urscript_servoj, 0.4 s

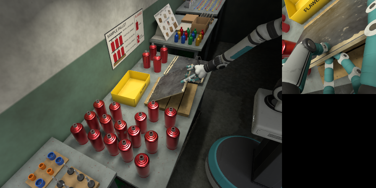R joints 15 12 133 130 20 35, 611 -80 240, 76 7 -65, -65 -6 -76, 5, tips 0 -9 144, 94 -30 144, 6 9 146, -7 9 146, -94 -30 144. Torso joints 590. Base. Camera 390 937 1040, 39 -62 -69, -88 -47 -8
servoj([0.2645, 0.2092, 2.3285, 2.2638, 0.3486, 0.6117])
rq_move(247)
set_thumb([0.000, -0.009, 0.144])
set_index([0.094, -0.030, 0.144])
set_middle([0.006, 0.009, 0.146])
set_ring([-0.007, 0.009, 0.146])
set_little([-0.094, -0.030, 0.144])
set_torso([0.590])
set_base([0.000, 0.000, 0.0000])

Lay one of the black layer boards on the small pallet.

servoj([0.3075, 0.3323, 2.4381, 2.5546, 0.5785, 0.2540])
rq_move(227)
set_thumb([0.000, 0.022, 0.115])
set_index([0.093, -0.030, 0.144])
set_middle([0.005, -0.013, 0.134])
set_ring([-0.006, -0.012, 0.134])
set_little([-0.093, -0.030, 0.144])
